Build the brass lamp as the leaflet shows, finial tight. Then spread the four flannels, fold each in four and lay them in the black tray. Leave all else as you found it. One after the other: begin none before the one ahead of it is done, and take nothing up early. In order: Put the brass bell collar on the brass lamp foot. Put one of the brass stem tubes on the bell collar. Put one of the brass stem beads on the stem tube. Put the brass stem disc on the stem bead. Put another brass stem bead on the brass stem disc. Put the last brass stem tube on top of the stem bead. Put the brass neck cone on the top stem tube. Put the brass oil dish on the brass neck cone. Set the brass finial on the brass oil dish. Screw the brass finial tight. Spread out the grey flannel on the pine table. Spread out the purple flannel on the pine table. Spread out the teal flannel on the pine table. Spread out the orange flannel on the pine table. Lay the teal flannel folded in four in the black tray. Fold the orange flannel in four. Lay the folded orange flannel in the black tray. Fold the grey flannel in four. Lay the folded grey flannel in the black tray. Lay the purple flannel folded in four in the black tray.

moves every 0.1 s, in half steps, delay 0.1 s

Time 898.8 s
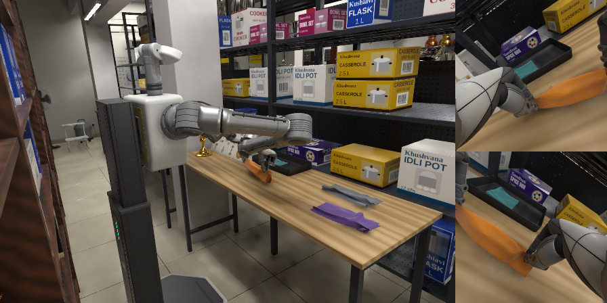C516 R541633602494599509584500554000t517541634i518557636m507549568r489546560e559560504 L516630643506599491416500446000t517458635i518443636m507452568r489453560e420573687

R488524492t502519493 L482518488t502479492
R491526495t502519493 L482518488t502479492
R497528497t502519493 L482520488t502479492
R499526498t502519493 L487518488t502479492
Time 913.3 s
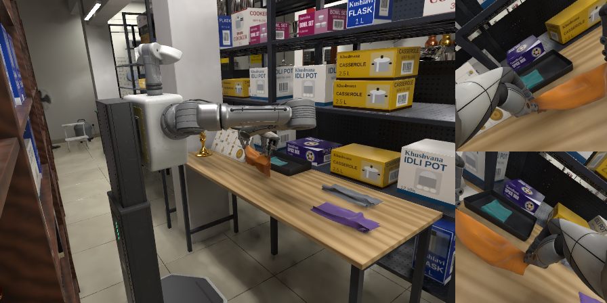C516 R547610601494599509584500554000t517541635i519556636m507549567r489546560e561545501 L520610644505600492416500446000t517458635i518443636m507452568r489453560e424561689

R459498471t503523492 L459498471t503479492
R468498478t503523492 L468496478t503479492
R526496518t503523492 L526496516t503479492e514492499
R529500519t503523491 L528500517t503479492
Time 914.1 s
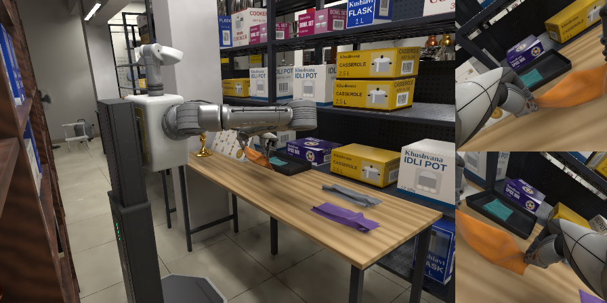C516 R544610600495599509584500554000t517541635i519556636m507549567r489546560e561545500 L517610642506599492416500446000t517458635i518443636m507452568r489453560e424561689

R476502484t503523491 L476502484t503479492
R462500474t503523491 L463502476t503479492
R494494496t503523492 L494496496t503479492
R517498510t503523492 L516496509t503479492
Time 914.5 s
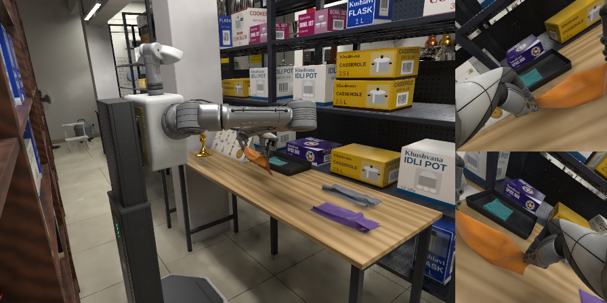C516 R543610599495599509584500554000t517541635i519556636m507549567r489546560e561546500 L516610641506599492416500446000t517458635i518443636m507452568r489453560e423561689

R514500509t503523492 L514500507t503479492
Rt503523491 Lt503479492
Rt503523491 Lt503479492
Rt503523491 Lt503479492
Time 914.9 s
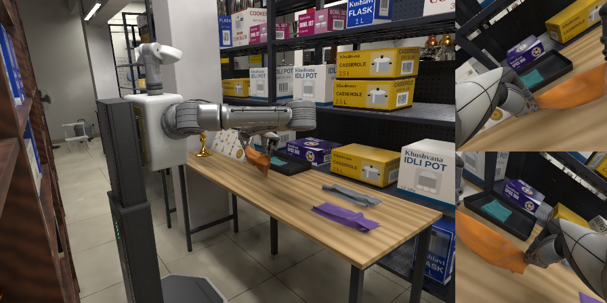C516 R545610601494599509584500554000t517541635i519557636m507549567r489546560e561545500 L518610643505599491416500446000t517458635i518443636m507452568r489453560e423561689

R497498497t503523491 Lt503479492
Rt503523491 Lt503479492
Rt503523491 Lt503479492
Rt503523491 L499498498t503479492
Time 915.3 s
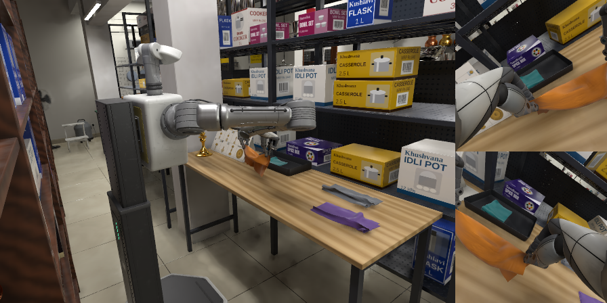C516 R545610600494599509584500554000t517541635i519556636m507549567r489546560e561546500 L518610643505599491416500446000t517458635i518443636m507452568r489453560e423561689

Rt503523492 Lt503479492
Rt503523492 Lt503479492
Rt503523492 Lt503479492
Rt503523491 Lt503479492
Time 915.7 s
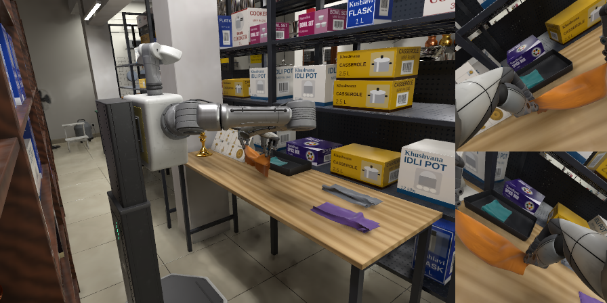C516 R545610600494599509584500554000t517541635i519557636m507549567r489546560e561546500 L518610642505599491416500446000t517458635i518443636m507452568r489453560e423561689

Rt503523491 Lt503479492
Rt503523491 Lt503479492
Rt503523491 Lt503479492
Rt503523491 Lt503479492
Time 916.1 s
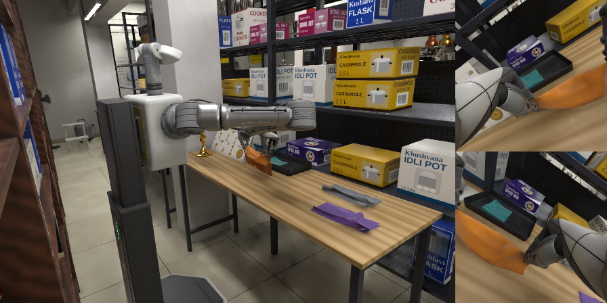C516 R545610600494599509584500554000t517541635i519556636m507549567r489546560e561546500 L518610642505599491416500446000t517458635i518443636m507452568r489453560e423561689

Rt503523491 Lt503479492
Rt503523491 Lt503479492
Rt503523492 Lt503479492
Rt503523492 Lt503479492
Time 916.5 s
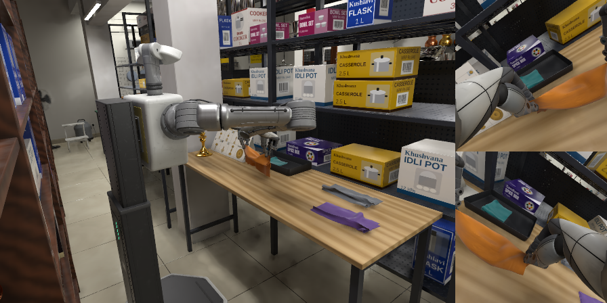C516 R545610600494599509584500554000t517541635i519556636m507549567r489546560e561546500 L518610642505599491416500446000t517458635i518443636m507452568r489453560e423561689

Rt503523491 Lt503479492
Rt503523491 Lt503479492
Rt503523491 Lt503479492
Rt503523491 Lt503479492
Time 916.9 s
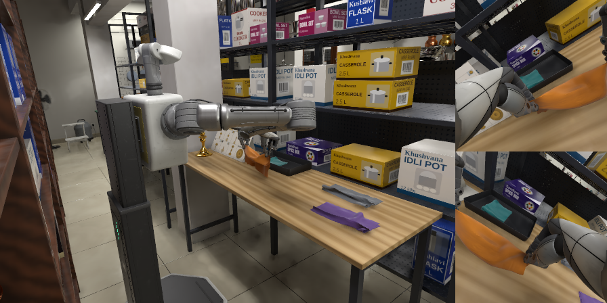C516 R545610600494599509584500554000t517541635i519556636m507549567r489546560e561546500 L518610642505599491416500446000t517458635i518443636m507452568r489453560e423561689

Rt503523491 Lt503479492
Rt503523491 Lt503479492
Rt503523492 Lt503479492
Rt503523492 Lt503479492
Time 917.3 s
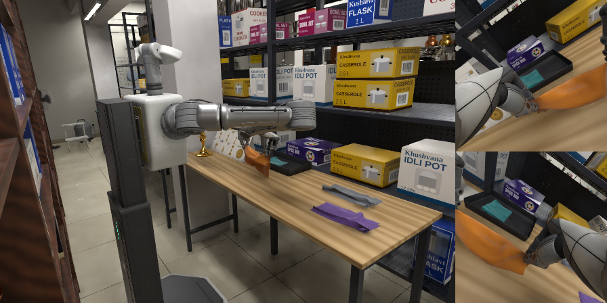C516 R545610600494599509584500554000t517541635i519556636m507549567r489546560e561546500 L518610642505599491416500446000t517458635i518443636m507452568r489453560e423561689

R500496500t503523492 L500496500t503479492
R503490503t503523491 L505490502t503479492
R507484508t503523491 L510482503t503479492
R511478511t503523491e502480510 L515476505t503479492
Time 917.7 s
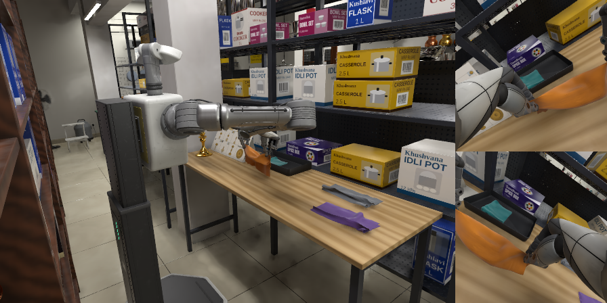C516 R546609601494599509584500554000t517541635i519556636m507549567r489546560e561544500 L519609643505599491416500446000t517458635i518443636m507452568r489453560e424560689

R511474513t503523491 L517474506t503479492
R511476511t503523491 L513476506t503479492
R505484507t503523491 L508484503t503479492
R501492502t503523491 Lt503479492
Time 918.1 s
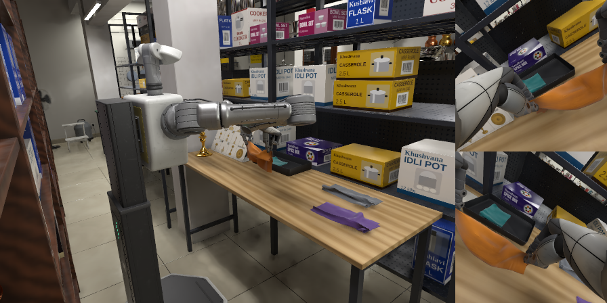C516 R548604604494599509584500554000t517541635i519556636m507549567r489546560e561541502 L522604644505599491416500446000t517458635i518443636m507452568r489453560e426557689

Rt503523492 Lt503479492
Rt503523492 Lt503479492
Rt503523492 Lt503479492
Rt503523491 Lt503479492
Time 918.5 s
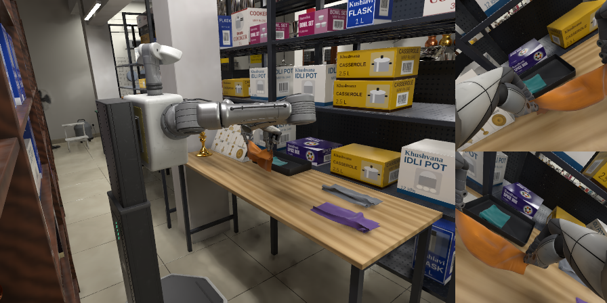C516 R549604604494599509584500554000t517541635i519557636m507549567r489546560e561540502 L523604645505599491416500446000t517458635i518443636m507452568r489453560e426557689

Rt503523491 Lt503479492
Rt503523491 Lt503479492
R506498504t503523491 L506498504t503479492
R549498530t503523491 L549498530t503479492
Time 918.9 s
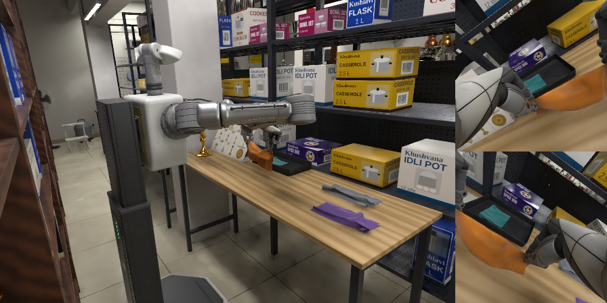C516 R549604604494599509584500554000t517541635i519556636m507549567r489546560e561541502 L523604645505599491416500446000t517458635i518443636m507452568r489453560e426557689

R583498553t503523491e497496531 L583498553t503479492e542492488
R565500539t503523491 L565498539t503479492
R508498503t503523492 L508498503t503479492
R400494436t503523492 L401496434t503479492
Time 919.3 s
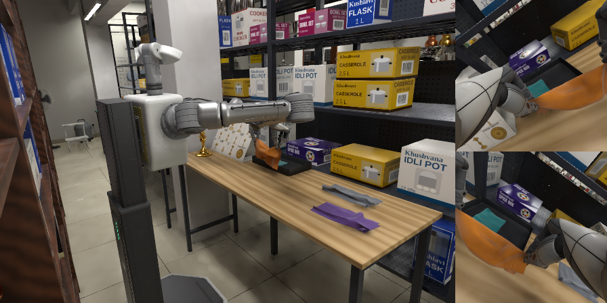C516 R561604612494599508584501554000t517541635i519556636m507549567r489546560e560540506 L536604653504600491416499446000t517458635i518443636m507452568r489453560e432556687

R323494385t503523491e503510458 L323494385t503479492e430516519
R366494411t503523491 L365494414501500497500t503479492e453508512
R468498478t503523491 L466500479t503479492
R598510562t503523491 L600506562t503479492
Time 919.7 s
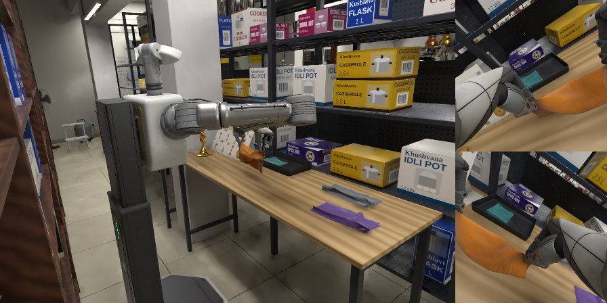C516 R535602596496599511584498554000t517541635i519556636m507549567r489546560e561541500 L509603636508599492416502446000t517458635i518443636m507452568r489453560e422558690

R662508604t503523491e498494539 L663506603t503479492
R536502520t503523491e498492507 L534500521t503479492e512494497
R373492417t503523492e502502471 L371494418t503479492e448502514
R360482407t503523492 L360484411t503479492e454510509
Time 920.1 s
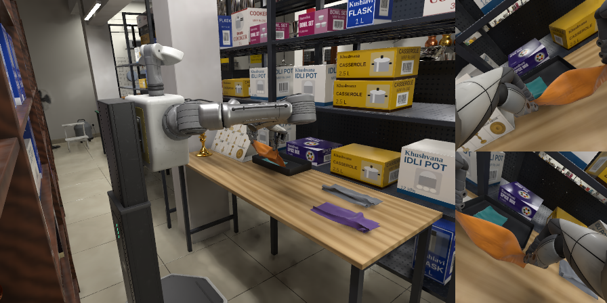C516 R550606605493599508584501554000t517541635i519556636m507549567r489546560e561540501 L524605645504599491416499446000t517458635i518443636m507451568r489453560e424557690

R453488467t503523492 L453490469t503479492
R593508562t503523491 L596504559t503479492
R683514619t503523491e500494549 L684510617t503479492e572486482
R639504585t503523491 L636504588t503479492
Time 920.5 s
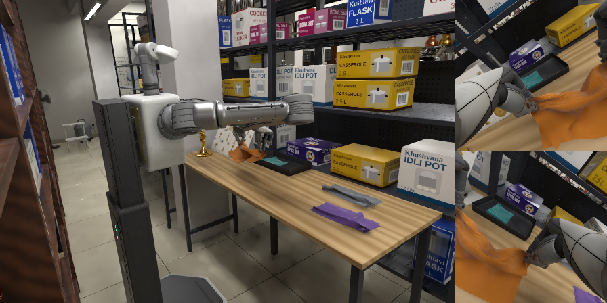C516 R549604605495599509584500554000t517541635i519557636m507549567r489546560e560540505 L523603645506600492416500446000t517458635i518443636m507452568r489453560e430556688

R538490519t503523491 L536494525t503479492
R442484463t503523491 L442484463t503479492
R400486436t503523491 L401486436t503479492
R430496454t503523491 L431498456t503479492
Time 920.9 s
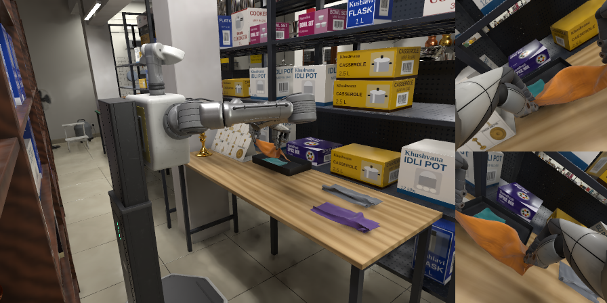C516 R554603608494599509584500554000t517541635i519556636m507549567r489546560e561540502 L528603648506599492416500446000t517458635i518443636m507452568r489453560e427557689

Rt503523492 L480506487t503479492
Rt503523492 Lt503479492
R503504501t503523492 Lt503479492
Rt503523491 Lt503479492
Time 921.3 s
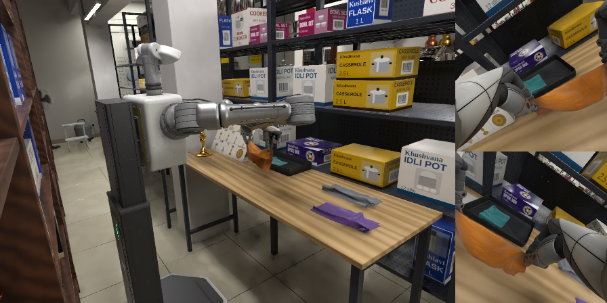C516 R549604605494599509584500554000t517541635i519557636m507549567r489546560e561541502 L523604645506599492416500446000t517458635i518443636m507452568r489453560e426557689

Rt503523491 L494492496500500500500t503479492
R494496496t503523491 L497496497t503479492
R497496497t503523491e501490502 Lt503479492
R497496497t503523491e499494503 Lt503479492
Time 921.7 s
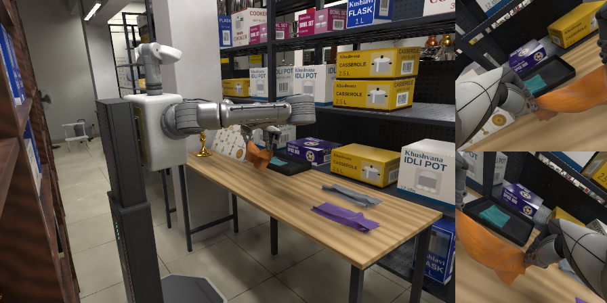C516 R548603604494599509584500554000t517541635i519556636m507549567r489546560e561540502 L522603644506599491416500446000t517458635i518443636m507452568r489453560e426557689

Rt503523491e499498503 Lt503479492
Rt503523491 Lt503479492
Rt503523492 Lt503479492
Rt503523492 Lt503479492
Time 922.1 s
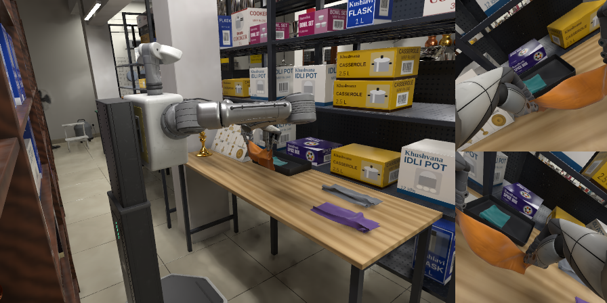C516 R548603604494599509584500554000t517541635i519556636m507549567r489546560e561540502 L523604645506599491416500446000t517458635i518443636m507452568r489453560e426557689

Rt503523492 Lt503479492
Rt503523491 Lt503479492
Rt503523491 Lt503479492
Rt503523491 Lt503479492
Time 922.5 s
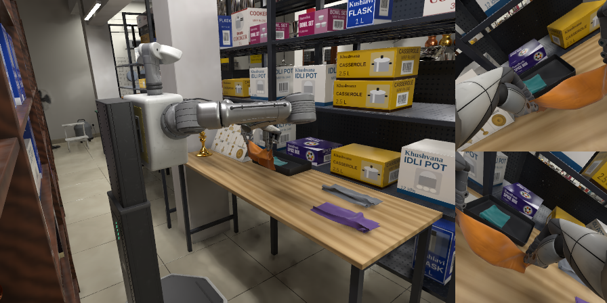C516 R548603604494599509584500554000t517541635i519557636m507549567r489546560e561540502 L523604645506599491416500446000t517458635i518443636m507452568r489453560e426557689

Rt503523491 Lt503479492
Rt503523491 Lt503479492
Rt503523491 Lt503479492
Rt503523491 Lt503479492
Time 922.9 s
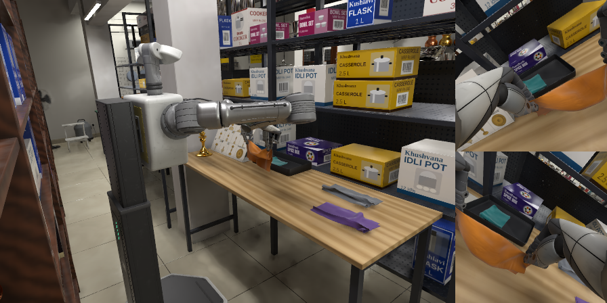C516 R548603604494599509584500554000t517541635i519556636m507549567r489546560e561540502 L523604645506599491416500446000t517458635i518443636m507452568r489453560e426557689

Rt503523492 Lt503479492
Rt503523492 Lt503479492
Rt503523491 Lt503479492
Rt503523491 Lt503479492
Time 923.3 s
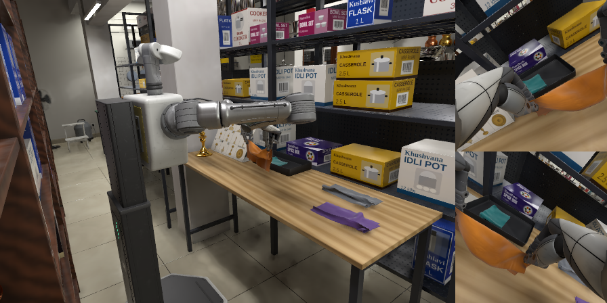C516 R548603604494599509584500554000t517541635i519557636m507549567r489546560e561540502 L523604645506599491416500446000t517458635i518443636m507452568r489453560e426557689

Rt503523491 Lt503479492
Rt503523491 Lt503479492
Rt503523491 Lt503479492
Rt503523491 Lt503479492
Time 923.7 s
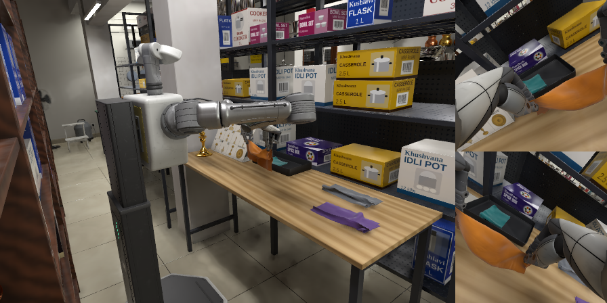C516 R548603604494599509584500554000t517541635i519556636m507549567r489546560e561540502 L523604645506599491416500446000t517458635i518443636m507452568r489453560e426557689

Rt503523492 Lt503479492
Rt503523492 Lt503479492
Rt503523492 Lt503479492
Rt503523491 Lt503479492
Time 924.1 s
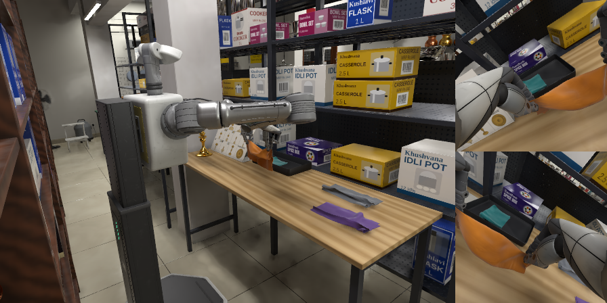C516 R548603604494599509584500554000t517541635i519557636m507549567r489546560e561540502 L523604645506599491416500446000t517458635i518443636m507452568r489453560e426557689

Rt503523491 Lt503479492
Rt503523491 Lt503479492
Rt503523491 Lt503479492
Rt503523491 Lt503479492
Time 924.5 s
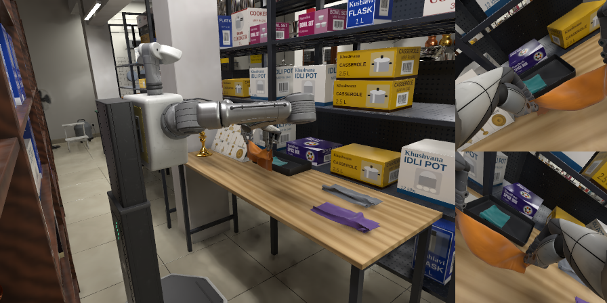C516 R548603604494599509584500554000t517541635i519556636m507549567r489546560e561540502 L523604645506599491416500446000t517458635i518443636m507452568r489453560e426557689

Rt503523491 Lt503479492
Rt503523491 Lt503479492
Rt503523492 Lt503479492
Rt503523492 Lt503479492
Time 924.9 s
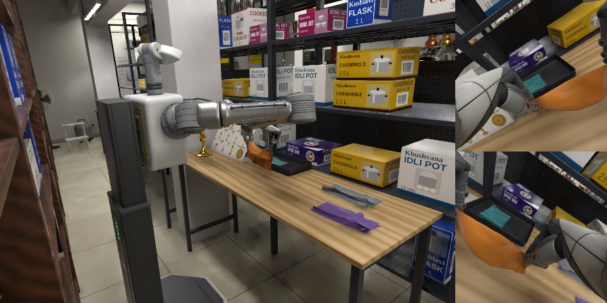C516 R548603604494599509584500554000t517541635i519556636m507549567r489546560e561540502 L523604645506599491416500446000t517458635i518443636m507452568r489453560e426557689

Rt503523492 Lt503479492
Rt503523491 Lt503479492
Rt503523491 Lt503479492
Rt503523491 Lt503479492
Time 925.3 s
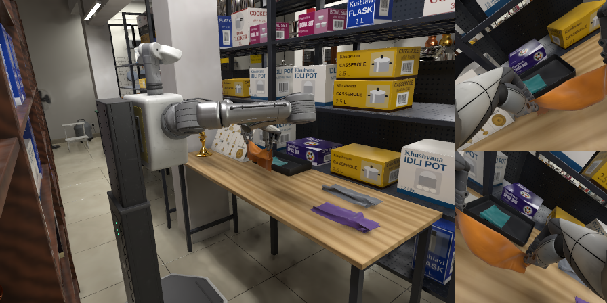C516 R548603604494599509584500554000t517541635i519557636m507549567r489546560e561540502 L523604645506599491416500446000t517458635i518443636m507452568r489453560e426557689

R499506498t503523491 L499504498t503479492
R501514497t503523491 L500512500t503479492
R504526499t503523491 L501524504t503479492
R506536498t503523491 L501534504t503479492
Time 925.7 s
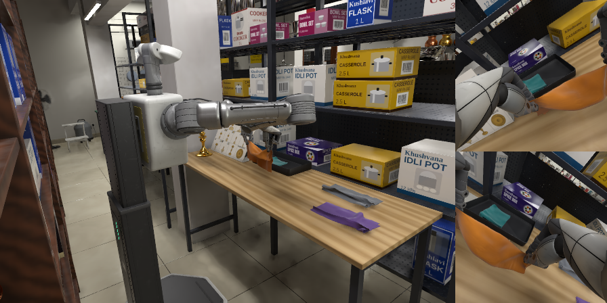C516 R548605604494599509584500554000t517541635i519556636m507549567r489546560e561542502 L523606645506599491416500446000t517458635i518443636m507452568r489453560e426559689

R507540497t503523492 L501538504t503479492e500522496
R507540497t503523492 L501538504t503479492e500522496
R504540494t503523491 L499536503t503479492e499522496
R500538494t503523491 L496536501t503479492e495520498
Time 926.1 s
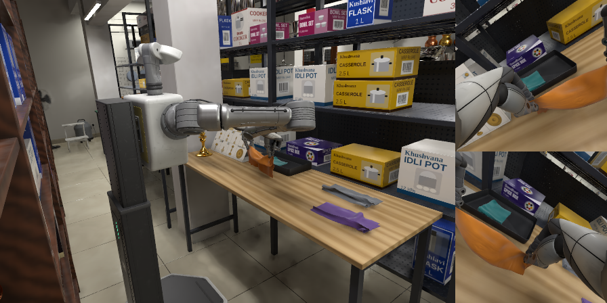C516 R550615604494599509584500554000t517541635i519557636m507549567r489546560e560549501 L524614646505599491416500446000t517458635i518443636m507452568r489453560e425564688

R489536489t503523491 L490532497t503479492
R481532486t503523491 L484532491t503479492
R476530484t503523491 L477530485t503479492
R474530482t503523491e497520499 L474528484t503479492
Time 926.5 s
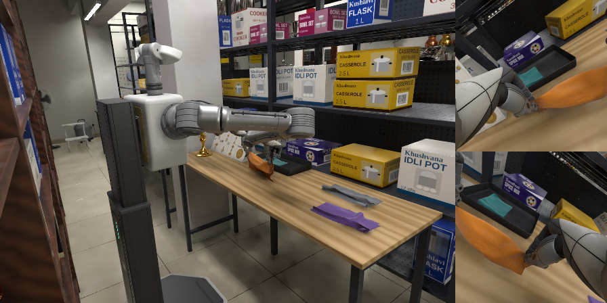C516 R548622601494599509584500554000t517541635i519556636m507549567r489546560e560555500 L521622645506599491416500446000t517458635i518443636m507452568r489453560e423569687

R476532482t503523492 L474526484t503479492
R476532484t503523492 L474526482t503479492
R476532484t503523492 L474526482t503479492
R476532482t503523491 L474526482t503479492
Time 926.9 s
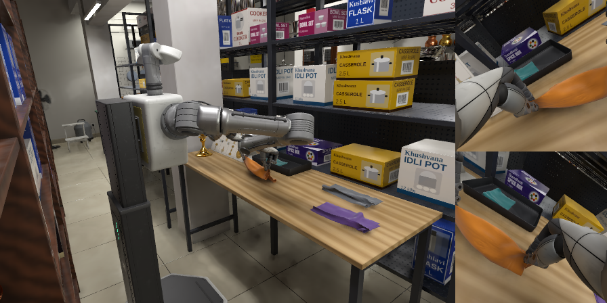C516 R543630598494599509584500554000t517541635i519557636m507549567r489546560e559560499 L516628642506599491416500446000t517458635i518443636m507452568r489453560e420574687

R479526485t503523491 L476520484t503479492
R483518490t503523491 L481516486t503479492
R489510494t503523491 L489508494t503479492
Rt503523491 L495504498t503479492
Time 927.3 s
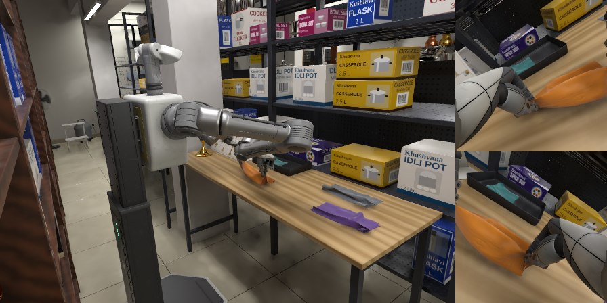C516 R539635595494599509584500554000t517541635i519556636m507549567r489546560e558565498 L512633639506599491416500446000t517458635i518443636m507452568r489453560e417577686

Rt503523491 Lt503479492
Rt503523491 L499498498t503479492
Rt503523492 Lt503479492
Rt503523492 Lt503479492
R499500498t503523492 Lt503479492
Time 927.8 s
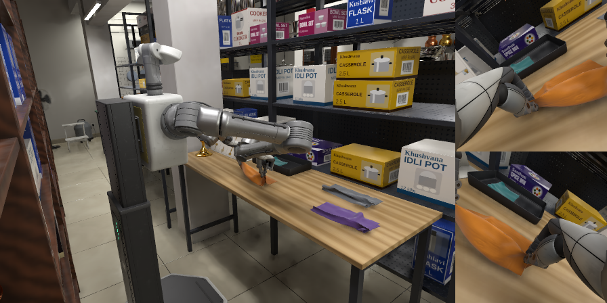C516 R539635595494599509584500554000t517541635i519556636m507549567r489546560e558565498 L511633639506599491416500446000t517458635i518443636m507452568r489453560e417577686

R503502501t503523491 Lt503479492
R505502502t503523491 Lt503479492
Rt503523491 Lt503479492
Rt503523491 Lt503479492
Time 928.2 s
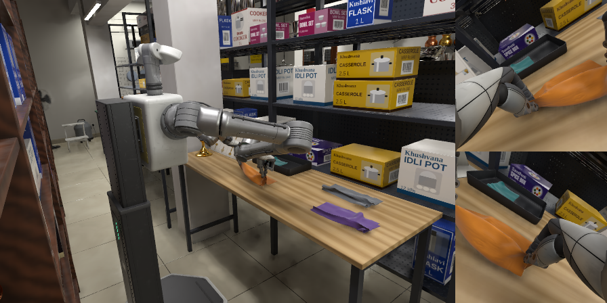C516 R539636596494599509584500554000t517541635i519556636m507549567r489546560e558565499 L511633639506599491416500446000t517458635i518443636m507452568r489453560e417577686

Rt503523491 Lt503479492
Rt503523491 Lt503479492
R499500498t503523491 Lt503479492
R499504498t503523492 Lt503479492
R500506500t503523492 Lt503479492
Rt503523492 Lt503479492
Rt503523491 Lt503479492
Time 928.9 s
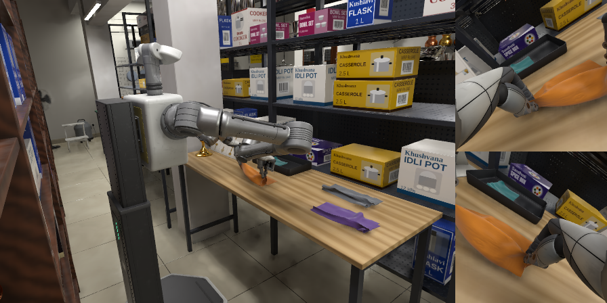C516 R540637596494599509584500554000t517541635i519557636m507549567r489546560e558566499 L511633639506599491416500446000t517458635i518443636m507452568r489453560e417577686

Rt503523491 Lt503479492
Rt503523491 Lt503479492
Rt503522492i503479492m500500501r500500501 Lt503479492
Rt501512495i501490496m500499504r500499504 Lt503479492
Rt499496498i498510500m500498509r500497507 Lt503479492
Rt498488499i498517500m500501508r500497508 Lt503479492
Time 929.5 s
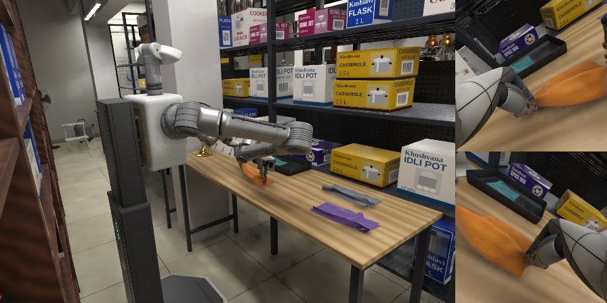C516 R540637596494599509584500554000t517540635i518557636m507547572r489545564e558566499 L511633639506599491416500446000t517458635i518443636m507452568r489453560e417577686

Rt498486499i498519499m500499508r500498507 Lt503479492
Rt498489500i499512499m500500505r500500505 Lt503479492
Rt500496500i500504500 Lt503479492
Lt503479492
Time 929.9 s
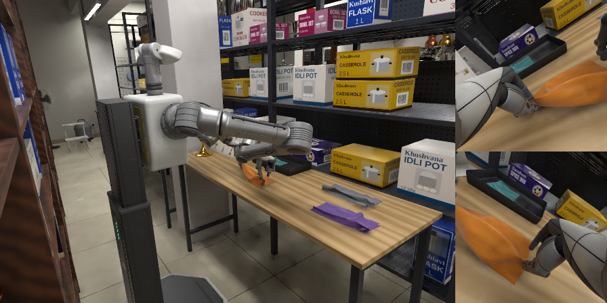C516 R540637596494599509584500554018t515527634i516574635m507547580r489543571e558566499 L511633639506599491416500446000t517458635i518443636m507452568r489453560e417577686

Lt503479492
Rt500501500 Lt503479492
Lt503479492
Lt503479492
Lt503479492
Lt503479492
Lt503479492
R497496499 Lt503479492
R496494500 Lt503479492
R493490503 Lt503479492
R491490510 Lt503479492
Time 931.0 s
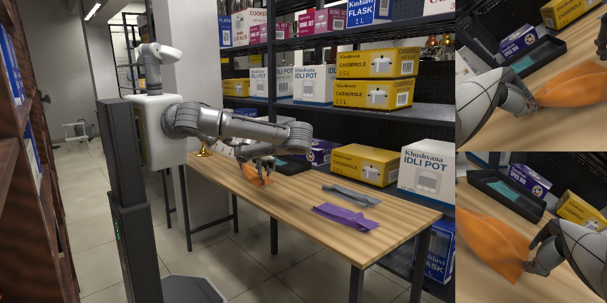C516 R539636596494599509584500554017t515528634i516574635m507547580r489543571e558565499 L511633639506599491416500446000t517458635i518443636m507452568r489453560e417577686

R489492515e503490523 Lt503479492
R488494518e500494528 Lt503479492
R488498520 Lt503479492
R489500521 Lt503479492
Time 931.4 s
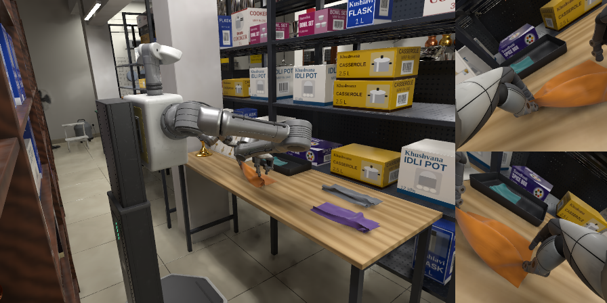C516 R537635600494599509584500554017t515528634i516574635m507547580r489543571e558565504 L511633639506599491416500446000t517458635i518443636m507452568r489453560e417577686

R489500521 Lt503479492
R490500519 Lt503479492
R491502516 Lt503479492
R493506514 Lt503479492
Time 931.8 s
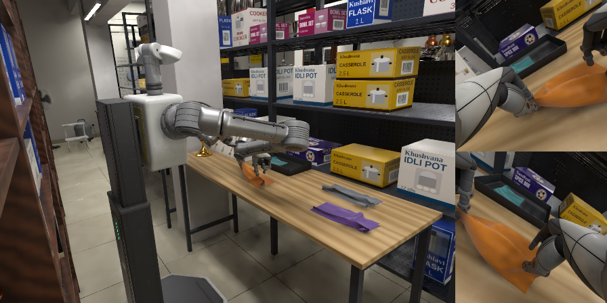C516 R535636604494599509584500554017t515528634i516574635m507547580r489543571e557566509 L511633639506599491416500446000t517458635i518443636m507452568r489453560e417577686

R495512509 Lt503479492
R496520501 Lt503479492
R497522499 Lt503479492
R499516496 Lt503479492
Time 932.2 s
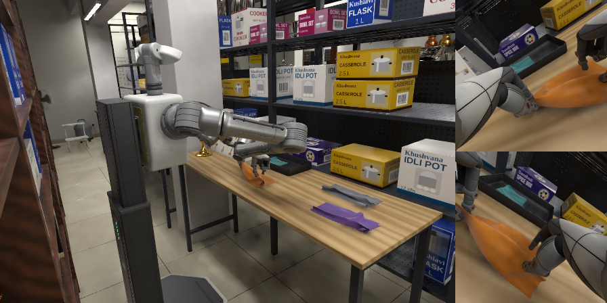C516 R534639606494599509584500554017t515528634i516574635m507547580r489543571e556570511 L511633639506599491416500446000t517458635i518443636m507452568r489453560e417577686

R499510496 Lt503479492
R499504498 Lt503479492
Lt503479492
Lt503479492
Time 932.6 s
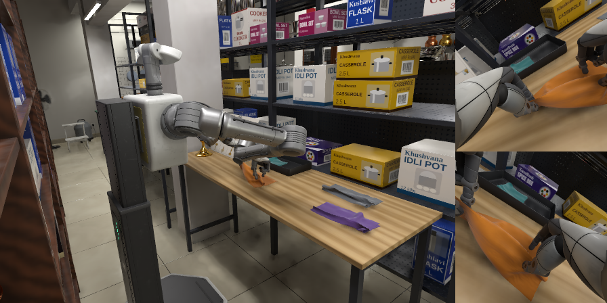C516 R534641606494599509584500554017t515528634i516574635m507547580r489543571e556571510 L511633639506599491416500446000t517458635i518443636m507452568r489453560e417577686

Lt503479492
R499500498t500502500i500498500 Lt503479492
R499502496t501504500i500495500 Lt503479492
R496504495t501504500e501496502 Lt503479492
R494502496t501504500i500495500 Lt503479492
R494498496t500503500i500495500 Lt503479492
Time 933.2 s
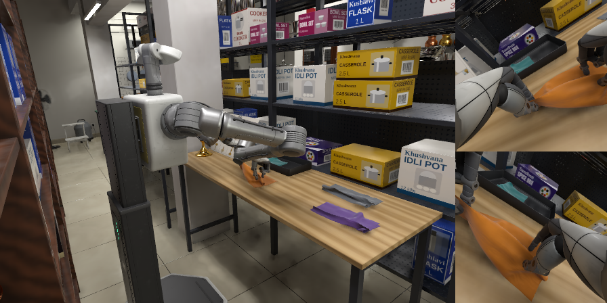C516 R534642606494599509584500554011t515532634i517570636m507547580r489543571e556570511 L511633639506599491416500446000t517458635i518443636m507452568r489453560e417577686

R494498496t500503500i500495500 Lt503479492
R496498495t500503500i500495500 Lt503479492
R496498495t501504500i501495500 Lt503479492
R497498497i501494500 Lt503479492
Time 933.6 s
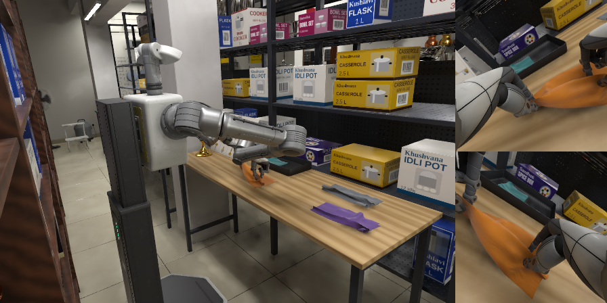C516 R533642605494599509584500554004t516535634i517564636m507547580r489543571e556571510 L511633639506599491416500446000t517458635i518443636m507452568r489453560e417577686

Rt501504500i501494500 Lt503479492
Rt501503500i501494500 Lt503479492
Rt501503500i501494499 Lt503479492
Rt501503500i501494498 Lt503479492
